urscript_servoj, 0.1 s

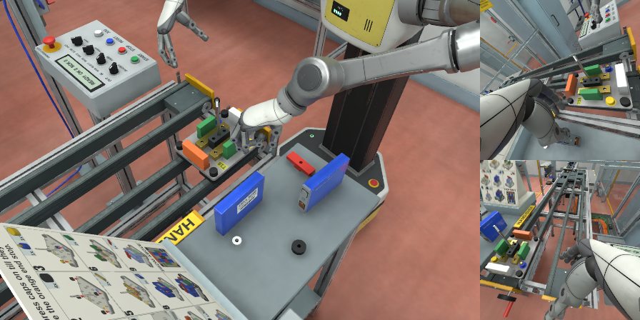R joints 44 65 -22 105 -97 82 -127, 564 -228 173, -25 46 -85, 96 -1 -29, 104, tips 9 -10 133, 25 112 135, 7 113 135, -11 113 131. L joints 108 66 -116 120 67 -28 46, 646 157 152, 5 6 -100, -73 69 0, 37, tips 14 -24 134, 26 -77 136, 7 -77 135, -11 -43 71. Torso joints 701. Base. Camera 1049 573 815, -41 -48 -78, -77 64 0
servoj([0.7625, 1.1344, -0.3799, 1.8291, -1.6847, 1.4362, -2.2196]) # right
rq_move(0) # right
set_thumb([0.009, -0.010, 0.133]) # right
set_index([0.025, 0.112, 0.135]) # right
set_middle([0.007, 0.113, 0.135]) # right
set_ring([-0.011, 0.113, 0.131]) # right
servoj([1.8921, 1.1541, -2.0291, 2.0883, 1.1700, -0.4943, 0.8066]) # left
rq_move(165) # left
set_thumb([0.014, -0.024, 0.134]) # left
set_index([0.026, -0.077, 0.136]) # left
set_middle([0.007, -0.077, 0.135]) # left
set_ring([-0.011, -0.043, 0.071]) # left
set_torso([0.701])
set_base([0.000, 0.000, 0.0000])

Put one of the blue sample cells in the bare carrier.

servoj([0.7638, 1.1340, -0.3809, 1.8289, -1.6855, 1.4372, -2.2193]) # right
servoj([1.9508, 1.2039, -2.0806, 2.0658, 1.6078, -0.3917, 0.3065]) # left
rq_move(164) # left
set_thumb([0.015, -0.024, 0.134]) # left
set_index([0.025, -0.077, 0.136]) # left
set_ring([-0.011, -0.044, 0.070]) # left
set_base([0.000, 0.000, 0.0001])
